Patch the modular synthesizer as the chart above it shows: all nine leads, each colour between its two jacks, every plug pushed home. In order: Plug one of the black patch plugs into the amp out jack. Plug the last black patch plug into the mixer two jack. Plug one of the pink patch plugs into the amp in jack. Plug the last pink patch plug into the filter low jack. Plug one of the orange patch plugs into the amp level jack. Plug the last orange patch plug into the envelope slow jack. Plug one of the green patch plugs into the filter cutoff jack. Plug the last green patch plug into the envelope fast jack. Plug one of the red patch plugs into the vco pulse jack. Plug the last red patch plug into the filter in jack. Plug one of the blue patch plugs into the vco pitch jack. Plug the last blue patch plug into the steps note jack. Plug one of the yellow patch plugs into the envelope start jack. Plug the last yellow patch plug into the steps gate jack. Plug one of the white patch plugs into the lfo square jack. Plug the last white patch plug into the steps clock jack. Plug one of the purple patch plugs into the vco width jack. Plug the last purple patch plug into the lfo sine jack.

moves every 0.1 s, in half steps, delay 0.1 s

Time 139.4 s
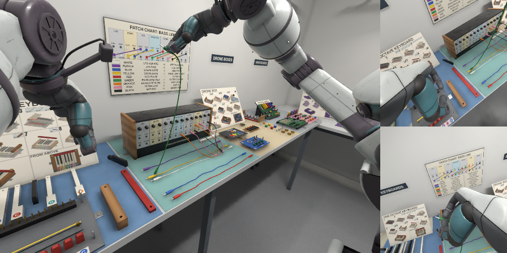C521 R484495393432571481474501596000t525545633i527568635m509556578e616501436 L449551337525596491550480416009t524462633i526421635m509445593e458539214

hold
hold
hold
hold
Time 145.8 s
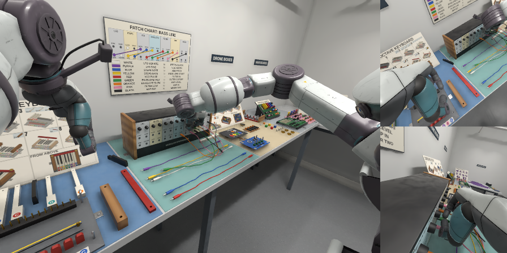C521 R513586470495591541575476562000t524545633i527568635m509556578e603513436 L449551336525596491550480416009t524462633i526421635m509445593e458539214

R498500502t501509496i502490494
R496500502t502512494i503487492
R496500502t502514493i503486491
R496500504t503516492i504483489
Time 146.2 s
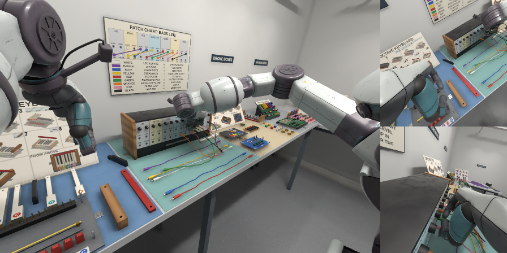C521 R513586471495591541575476562000t524545633i528568635m509556579e603513436 L449551336525596491550480416009t524462633i526421635m509445593e458539214

Rt503519490i503481487
R496500504t504522487i505479484m500500499
R496500504t505524486i506476482
R494500504t505527483i506474479
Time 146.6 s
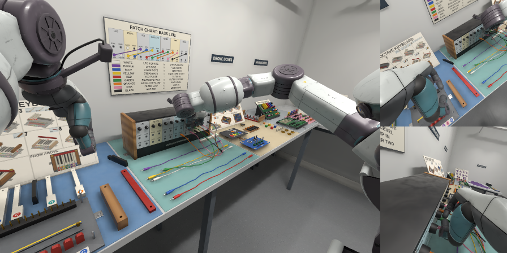C521 R512586471495591540575476562000t524545633i527568636m509556579e603513436 L449551336525596492550480416009t524462633i526421635m509445593e458539214

Re498494496
R496500506
R498498504t505526484
R498498504
